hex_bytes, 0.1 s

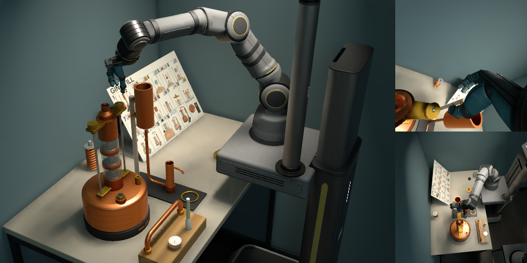R -233 677 1344, -1 100 0, -55 0 84, 41, tips 11 13 104, 19 66 106, 4 66 105. Base. Camera 1841, 0 53 85, 100 0 0

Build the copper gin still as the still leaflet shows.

79E8FB8798037FF7147C280C8018017F27F6800800800800800800800
